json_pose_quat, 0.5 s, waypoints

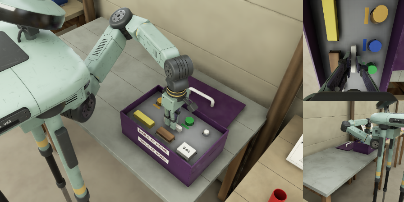R 466 -249 125, 0 0 -100, 100 6 0, 14. Base. Camera -52 -684 914, 48 51 -71, 74 -68 1
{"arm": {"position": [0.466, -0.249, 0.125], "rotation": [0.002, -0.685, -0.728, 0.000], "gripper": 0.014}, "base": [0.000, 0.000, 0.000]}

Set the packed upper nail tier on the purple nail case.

{"arm": {"position": [0.466, -0.249, 0.124], "rotation": [0.005, -0.685, -0.728, -0.003], "gripper": 0.029}}
